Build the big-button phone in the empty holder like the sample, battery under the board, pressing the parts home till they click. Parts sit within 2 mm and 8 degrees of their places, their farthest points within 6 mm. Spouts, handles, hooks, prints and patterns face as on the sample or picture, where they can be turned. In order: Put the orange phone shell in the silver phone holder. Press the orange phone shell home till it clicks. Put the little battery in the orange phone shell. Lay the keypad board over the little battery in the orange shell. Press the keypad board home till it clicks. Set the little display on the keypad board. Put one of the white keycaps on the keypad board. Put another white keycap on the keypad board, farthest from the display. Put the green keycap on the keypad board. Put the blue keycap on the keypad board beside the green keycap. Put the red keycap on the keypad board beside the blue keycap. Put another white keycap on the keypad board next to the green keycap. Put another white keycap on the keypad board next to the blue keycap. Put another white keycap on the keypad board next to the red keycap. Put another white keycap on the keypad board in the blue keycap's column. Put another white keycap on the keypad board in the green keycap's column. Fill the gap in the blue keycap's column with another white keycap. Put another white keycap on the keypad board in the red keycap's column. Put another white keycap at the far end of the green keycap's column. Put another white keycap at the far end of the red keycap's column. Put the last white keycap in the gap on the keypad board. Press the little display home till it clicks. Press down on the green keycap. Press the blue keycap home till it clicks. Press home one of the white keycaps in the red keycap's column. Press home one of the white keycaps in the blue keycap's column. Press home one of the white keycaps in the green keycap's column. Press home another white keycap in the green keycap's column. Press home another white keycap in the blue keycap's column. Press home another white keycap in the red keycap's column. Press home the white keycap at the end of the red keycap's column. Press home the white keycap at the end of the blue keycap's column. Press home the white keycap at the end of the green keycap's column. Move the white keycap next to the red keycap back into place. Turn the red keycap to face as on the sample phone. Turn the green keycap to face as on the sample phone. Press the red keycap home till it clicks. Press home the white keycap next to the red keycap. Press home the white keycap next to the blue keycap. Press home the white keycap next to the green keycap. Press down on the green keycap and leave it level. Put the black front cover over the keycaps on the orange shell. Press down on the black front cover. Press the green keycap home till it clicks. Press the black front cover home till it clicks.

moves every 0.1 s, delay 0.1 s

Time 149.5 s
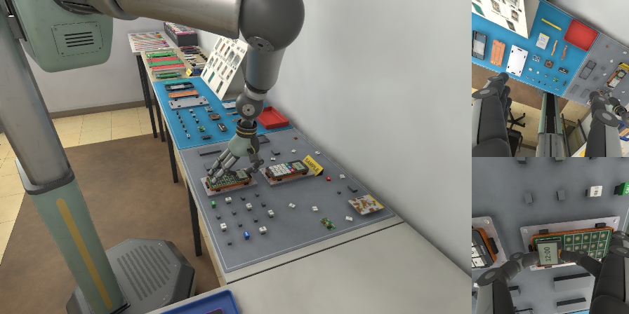C534 R503633422490599496407489465030t500474629i523596635m500521630r477591638e512514367 L484532541500600499565499424126t500576645i523426647m500426647r477426647e408450535

hold
Rt500501500m500498500
Rt500499500m500499500
Rm500501500
Rt500499500
Rt500498500i500502499m500504500r500503498
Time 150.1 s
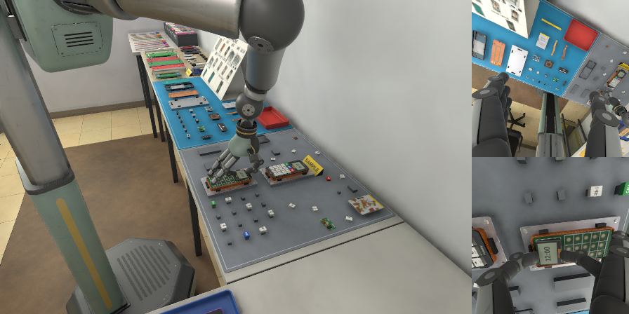C534 R503633422490599496407489465030t500474629i523596635m500521630r477591638e512514367 L484532541500600499565499424126t500576645i523426647m500426647r477426647e408450535

Rt500497500i500504497m500505500r500507495
Rt500498500i500505496r500508494
Rr500507494
Ri500503497r500505496
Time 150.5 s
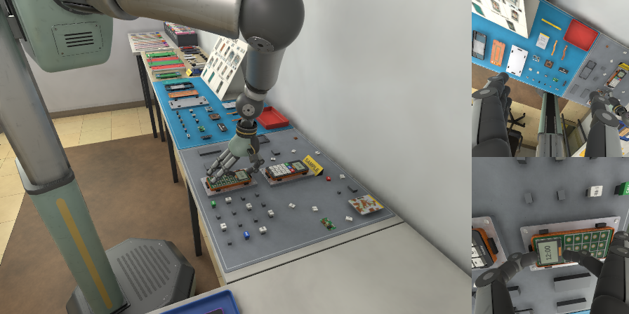C534 R503633422490599496407489465037t500472629i523599633m500526630r477597634e512514367 L484532541500600499565499424126t500576645i523426647m500426647r477426647e408450535

hold
Ri500503497r500502498
hold
R499497500
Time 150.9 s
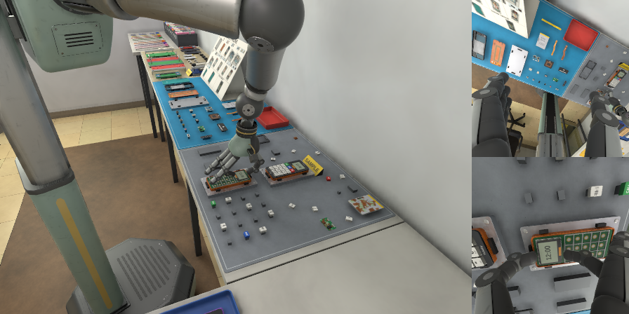C534 R503633422490599496407489465038t500471629i523599632m500527631r477602630e512514367 L484532541500600499565499424126t500576645i523426647m500426647r477426647e408450535

R500492500500500499500
R505489500501500497500
R511489500502500494500i500504496e498493493
R512491501503500493500e498493495
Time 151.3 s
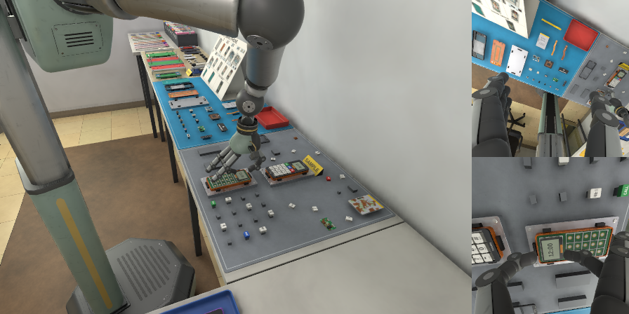C534 R505630422493600497407493464038t500471629i523600632m500527631r477602629e512513366 L484532541500600499565499424126t500576645i523426647m500426647r477426647e408450535

R509495501502500495500e499496496
R505499500501500497500
hold
hold
